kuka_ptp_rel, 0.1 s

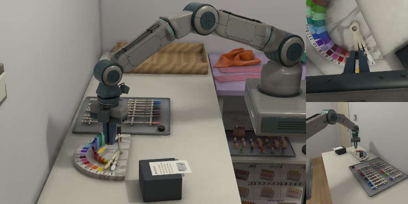R joints -28 63 6 55 -6 63 -33, 646 352 92, 0 0 -100, -92 39 0, 7. Torso joints 535. Base. Camera 433 1792 806, 5 -93 -37, -100 -5 0

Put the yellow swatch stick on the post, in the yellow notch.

PTP_REL {A1 -0.01, A2 0.11, A3 0.00, A4 -0.14, A5 0.00, A6 0.03, A7 -0.01}
GRIP(0.0)
